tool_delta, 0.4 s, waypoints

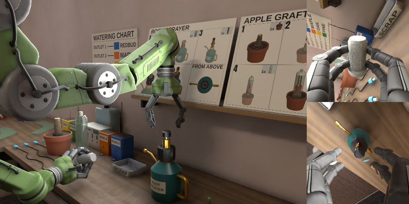R 39 196 855, 0 100 0, 100 0 -4, 67, tips 18 -42 147, 18 41 147, -18 41 147, -18 -41 147. L -259 365 965, 39 0 92, 27 96 -11, 28, tips 18 21 146, 18 -23 146, -18 -22 146, -18 21 145. Base. Camera 455, 0 15 99, 100 0 0

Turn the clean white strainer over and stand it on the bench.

R500500500500500500499t500500500i500500500m500500500r500500500 L510503463510519598485t500470484i500543475m500543475r500457475 B500500500
